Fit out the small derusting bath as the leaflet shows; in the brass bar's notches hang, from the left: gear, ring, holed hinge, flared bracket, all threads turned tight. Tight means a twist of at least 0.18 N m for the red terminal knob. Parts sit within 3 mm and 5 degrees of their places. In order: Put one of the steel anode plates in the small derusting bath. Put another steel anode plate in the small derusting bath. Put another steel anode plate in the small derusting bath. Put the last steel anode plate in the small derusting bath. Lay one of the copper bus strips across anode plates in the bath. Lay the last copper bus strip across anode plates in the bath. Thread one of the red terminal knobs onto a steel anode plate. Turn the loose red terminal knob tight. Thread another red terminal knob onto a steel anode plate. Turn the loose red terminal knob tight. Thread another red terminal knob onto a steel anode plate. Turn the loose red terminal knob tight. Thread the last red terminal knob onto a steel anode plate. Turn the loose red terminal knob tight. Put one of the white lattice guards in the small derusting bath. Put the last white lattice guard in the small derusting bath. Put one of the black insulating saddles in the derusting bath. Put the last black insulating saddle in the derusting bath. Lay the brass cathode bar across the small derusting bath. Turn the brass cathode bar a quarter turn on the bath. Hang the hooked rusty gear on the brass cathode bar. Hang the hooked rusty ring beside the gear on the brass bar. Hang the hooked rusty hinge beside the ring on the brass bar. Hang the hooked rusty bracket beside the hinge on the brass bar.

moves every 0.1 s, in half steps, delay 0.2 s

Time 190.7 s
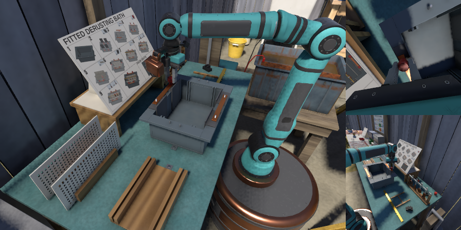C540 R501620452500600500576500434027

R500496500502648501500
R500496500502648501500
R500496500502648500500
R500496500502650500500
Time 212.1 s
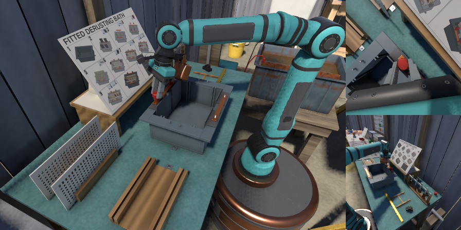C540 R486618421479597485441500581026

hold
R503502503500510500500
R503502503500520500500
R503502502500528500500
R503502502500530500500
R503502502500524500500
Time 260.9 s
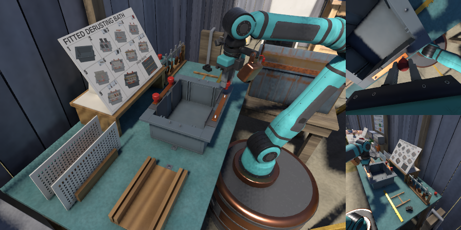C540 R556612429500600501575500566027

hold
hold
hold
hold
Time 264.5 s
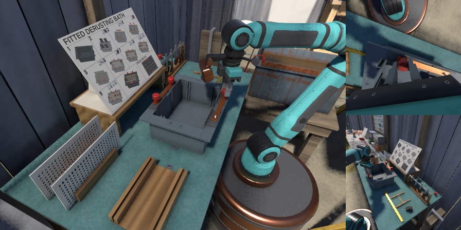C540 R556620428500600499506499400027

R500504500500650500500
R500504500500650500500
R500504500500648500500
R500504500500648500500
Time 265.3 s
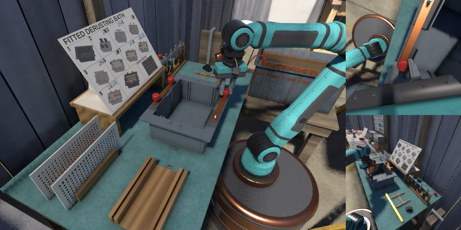C540 R556620428500600500400500492027

R500504500500650500500
R500504500500642500500
R500504500500606500500
R500504500500564500500
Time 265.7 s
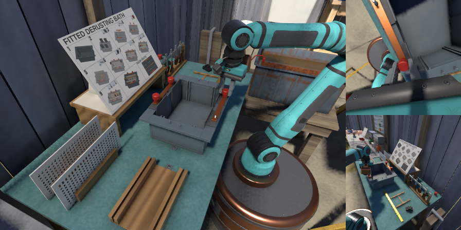C540 R556620428500600500423500564027

hold
hold
hold
hold
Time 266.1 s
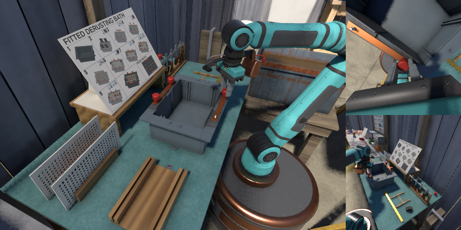C540 R556620428500600500459500591027

R500504500500502500510
hold
hold
hold
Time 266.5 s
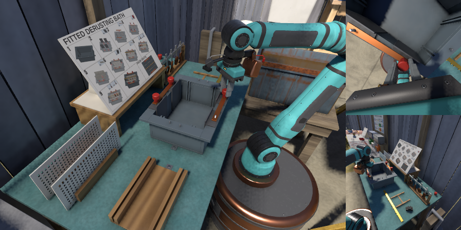C540 R556620428500600500460500592037

R501498498500492500500
R501498498500456500500
R501498498500414500500
R501498498500378500500
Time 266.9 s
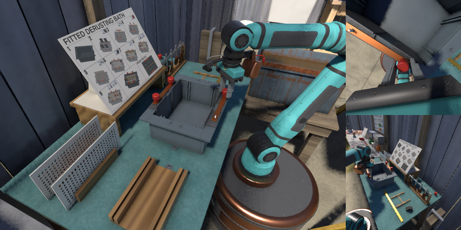C540 R556620428500600500459500591037

R501498498500360500500
R501498499500354500500
R502498499500352500500
R502500499500350500500
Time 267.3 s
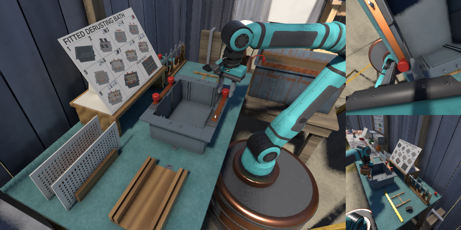C540 R556620428500600500415500553037

R500500500500350500500
R500500500500350500500
R500498498500352502500
R501498498499352502500
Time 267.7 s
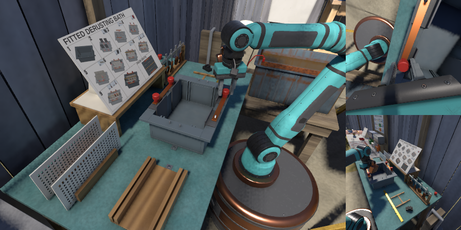C540 R556620428500600500403500478037

R501498498499350502500
R501498498500350500500
R502498499500350500500
R502498499500350500500
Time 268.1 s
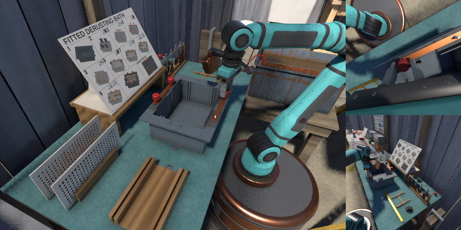C540 R556620428500600500446500416037

R500500500500350500500
R500500500500350500500
R500500500500352500500
R501498498500352500500
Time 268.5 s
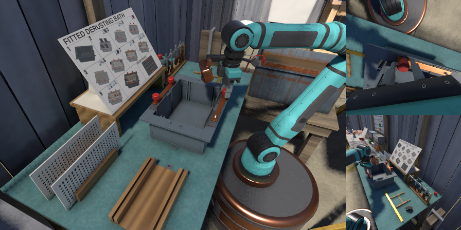C540 R556620428500600500522500402037

R501498498500352500500
R501498498500350500500
R502498499500350500500
R500498500500350500500
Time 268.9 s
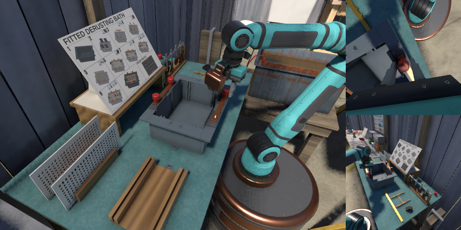C540 R556620428500600500584500445037

R500500500499350498500
R500500500500350498500
R500500498500356498500
R501498498500378500500
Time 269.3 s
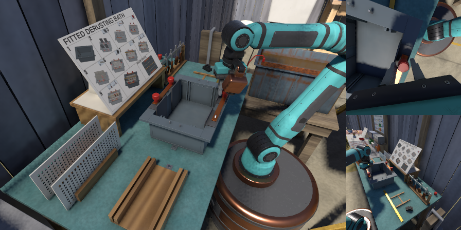C540 R556620428500600500598500521037

R501498498500406500500
R501498498500440500500
hold
hold
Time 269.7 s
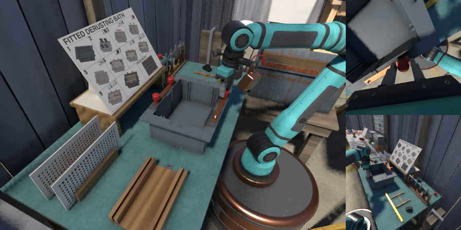C540 R556620428500600500567500574037

hold
hold
R500498500500500500463
hold
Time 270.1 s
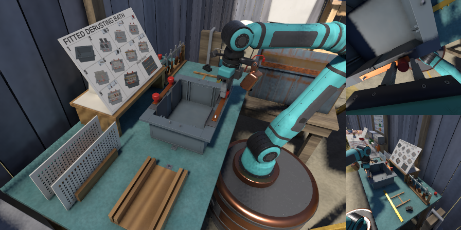C540 R556620428500600500559500580037

hold
hold
R500500500500508500500
R500500500500546500500
R500500500500590500500
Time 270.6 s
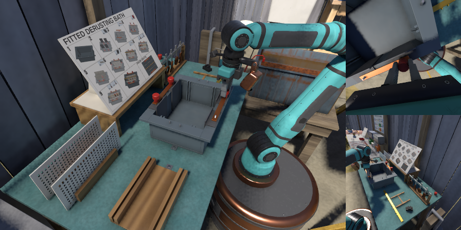C540 R556620428500600500560500580026

R500500500500626500500
R500500500500644500500
R500500500500652500500
R500498500500654500500
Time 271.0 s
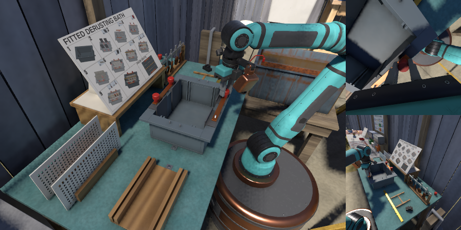C540 R556620428500600500588500548026

R500498500500656500500
R500498500500656500500
R500498500500656500500
R500498500500656500500
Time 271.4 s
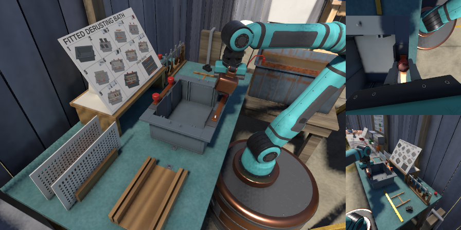C540 R556620428500600500596500471026

R500498500500656500500
R500498500500656500500
R500498500500654500500
R500498500500654500500
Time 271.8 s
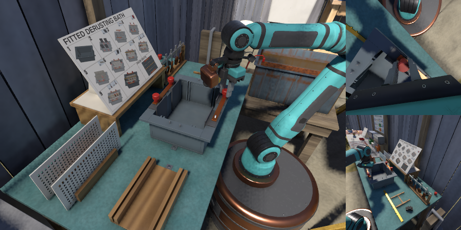C540 R556620428500600500545500411026

R500498500500654500500
R500498500500656500500
R500498500500656500500
R500498500500656500500
